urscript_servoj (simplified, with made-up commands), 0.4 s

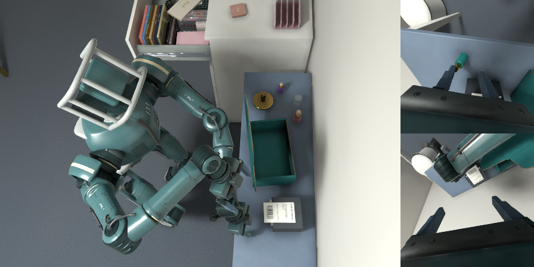R joints 124 26 -95 89 -83 89 -118, 521 -91 387, 44 0 -90, 0 100 0, 110. L joints 86 -15 -104 50 77 -71 80, 554 -127 68, 33 0 -94, -17 98 -6, 54. Torso joints 354. Base. Camera 653 -362 1456, -27 34 -90, 91 40 -13
right: servoj([2.1584, 0.4564, -1.6498, 1.5516, -1.4496, 1.5532, -2.0531])
right: rq_move(0)
left: servoj([1.5007, -0.2643, -1.8077, 0.8676, 1.3399, -1.2334, 1.3968])
left: rq_move(130)
set_torso([0.354])
set_base([0.000, 0.000, 0.0000])

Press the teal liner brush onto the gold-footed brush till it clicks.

right: servoj([2.1570, 0.4553, -1.6506, 1.5507, -1.4501, 1.5524, -2.0531])
left: servoj([1.4991, -0.2727, -1.8077, 0.8520, 1.3485, -1.2526, 1.3856])
